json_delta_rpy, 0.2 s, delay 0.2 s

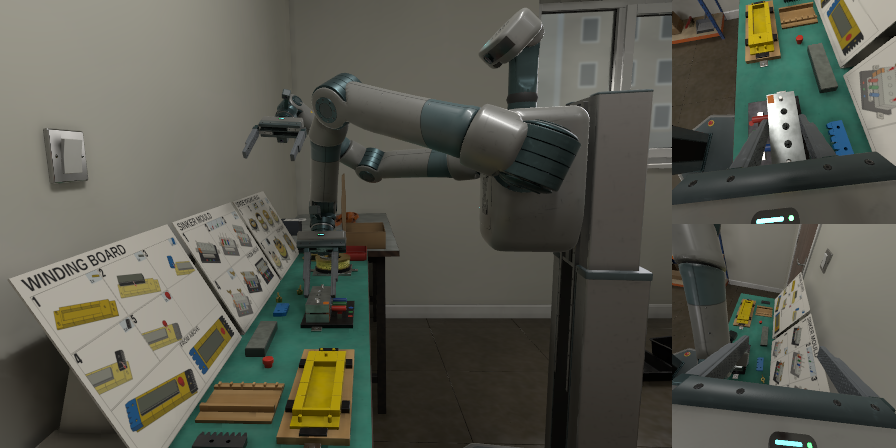R 701 -118 1193, 2 82 -57, 100 4 8, 128. L 527 36 842, -8 60 -80, 99 13 0, 56. Camera 269 1053 1181, 20 -97 -16, -98 -20 -3

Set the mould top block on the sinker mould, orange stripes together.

{"right": {"position": {"x": 0.0, "y": -0.2, "z": 0.0}}, "left": {"position": {"x": 0.0, "y": -0.1, "z": 0.0}, "grip": 0.36}}
